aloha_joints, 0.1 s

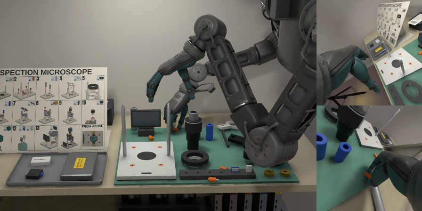R joints -36 47 10 112 66 -43 -48, 355 -389 23, 9 -9 -99, 73 69 0, 15, tips 15 26 125, 15 67 126, 7 44 74, -10 40 66. L joints 17 -8 -51 123 -22 -114 38, 386 -49 269, 0 0 -100, -100 0 0, 96, tips 15 12 123, 21 -106 124, 4 -106 125, -13 -107 122. Torso joints 444. Base. Camera 443 1196 701, -1 -94 -35, -100 2 -1
[0.290, -0.132, -0.885, 2.154, -0.391, -1.990, 0.672, 1.00, 0.015, 0.012, 0.123, 0.021, -0.106, 0.124, 0.004, -0.106, 0.125, -0.013, -0.107, 0.122, -0.623, 0.819, 0.169, 1.949, 1.157, -0.754, -0.833, 0.15, 0.015, 0.026, 0.125, 0.015, 0.067, 0.126, 0.007, 0.044, 0.074, -0.010, 0.040, 0.066, 0.444, 0.000, 0.000, 0.000]

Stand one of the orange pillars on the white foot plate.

[0.290, -0.132, -0.886, 2.154, -0.391, -1.990, 0.672, 1.00, 0.015, 0.012, 0.123, 0.021, -0.106, 0.124, 0.004, -0.106, 0.125, -0.013, -0.107, 0.122, -0.682, 0.753, 0.176, 2.019, 0.932, -0.663, -0.796, 0.14, 0.015, 0.026, 0.125, 0.014, 0.067, 0.125, 0.007, 0.044, 0.074, -0.010, 0.040, 0.066, 0.444, 0.000, 0.000, 0.000]
